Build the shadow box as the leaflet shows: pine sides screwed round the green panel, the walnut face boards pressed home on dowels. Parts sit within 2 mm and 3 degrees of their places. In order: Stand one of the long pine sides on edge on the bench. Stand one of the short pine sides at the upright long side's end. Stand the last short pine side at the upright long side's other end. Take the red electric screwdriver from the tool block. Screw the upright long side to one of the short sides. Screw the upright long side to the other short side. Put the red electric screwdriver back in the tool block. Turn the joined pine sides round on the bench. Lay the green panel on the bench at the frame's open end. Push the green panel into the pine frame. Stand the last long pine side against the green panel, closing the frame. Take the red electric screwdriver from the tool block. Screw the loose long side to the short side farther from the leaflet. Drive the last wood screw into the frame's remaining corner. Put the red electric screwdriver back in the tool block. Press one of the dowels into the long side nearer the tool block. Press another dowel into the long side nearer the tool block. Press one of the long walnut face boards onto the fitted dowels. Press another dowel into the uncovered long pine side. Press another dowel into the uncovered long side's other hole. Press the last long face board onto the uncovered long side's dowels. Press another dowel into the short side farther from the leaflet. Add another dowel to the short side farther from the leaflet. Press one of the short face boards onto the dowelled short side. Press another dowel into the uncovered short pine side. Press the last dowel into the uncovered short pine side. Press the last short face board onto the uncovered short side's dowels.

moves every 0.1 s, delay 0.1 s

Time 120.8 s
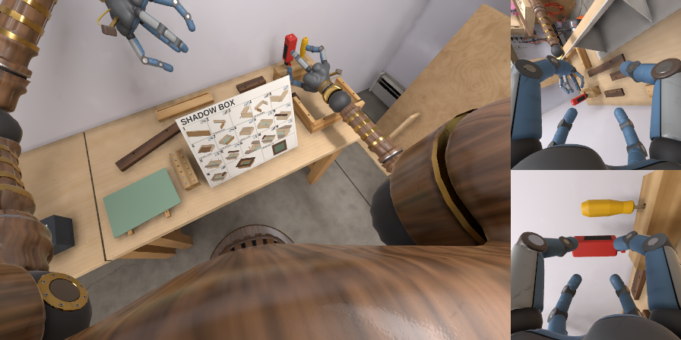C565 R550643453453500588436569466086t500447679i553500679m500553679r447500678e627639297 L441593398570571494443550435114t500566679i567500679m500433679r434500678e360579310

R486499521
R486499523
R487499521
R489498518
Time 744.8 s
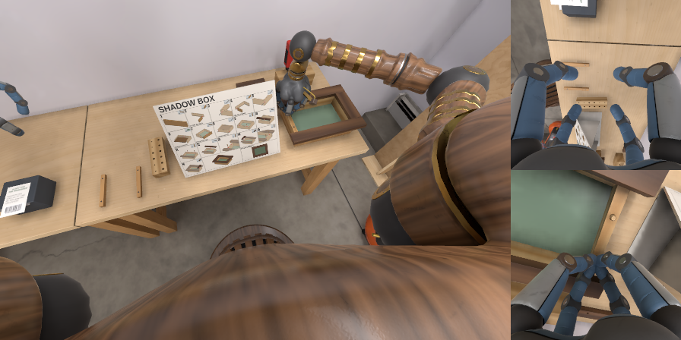C565 R537665400500600500402500520000t500490679i509501678m498509678r490498678e626588346 L328605336500600500411500545087t500553679i553500678m500447679r447500679e327548233

R501500498t500498500i502500500m500501500r499500500
R501494498t500498499i502500500m500502499r498500499
R501488498t500498499i503500500m500503500r498500499e499493503
R500482499t500494499i506499500m501506500r494501499e500487504
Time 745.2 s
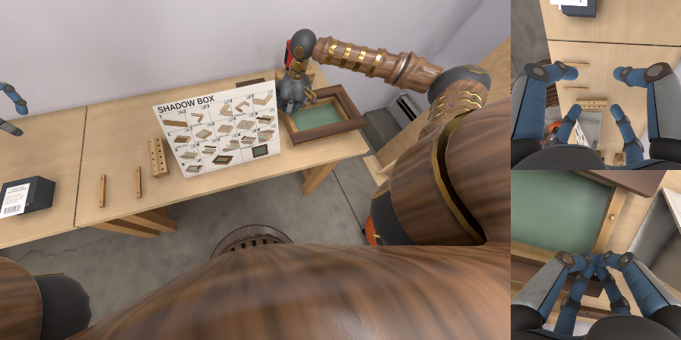C565 R537663399500600500402500520004t500487679i512502678m498511678r488498678e626587345 L328605335500600500411500545087t500553679i553500678m500447679r447500679e327547231

R500479499t500495500m502506501r494501501e499488504
R501480499i504499501r496501501
R501485499r498501501
R501492500
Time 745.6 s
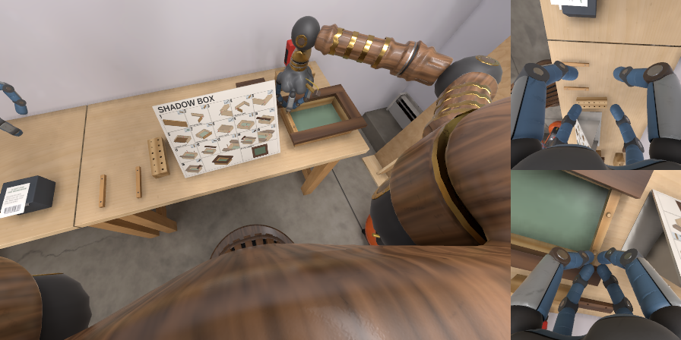C565 R537654399500600500402500520016t500482679i517501678m499517679r483499679e627582346 L328604335500600500411500545087t500553679i553500678m500447679r447500679e327547231

hold
Ri501500500
hold
R501498500t500497500i503500500m501503500r497500500
R502490505500501500500t500492500i508500500m501509500r491500500
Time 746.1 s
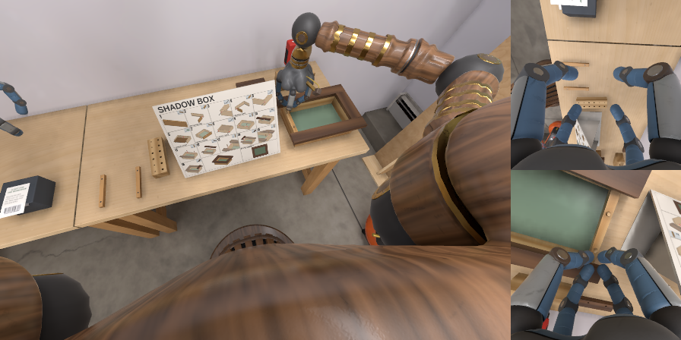C565 R537653399500600500402500520016t500482679i518500679m499518679r482500679e627581346 L328605335500600500411500545087t500553679i553500678m500447679r447500679e327547231

R501484513501502500500t500487500i513500500m500514500r486500500
R493489526501504500500t500484500i517500500m500517500r483500500
R484498538501507501500t500483500i518500500m500518500r482500500e472497522
R478502543501507501500t500483500i519500501m500518501r482500501e465498525
